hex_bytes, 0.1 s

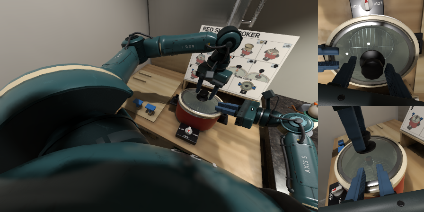R 266 349 306, -69 33 64, 68 0 73, 22. L 201 314 353, 0 100 0, -67 0 74, 55. Base. Head 50 49. Camera 504, 0 75 66, 100 0 0

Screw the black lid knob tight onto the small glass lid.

8747FA75D8008008007558138187548158127EA80D800800800800800
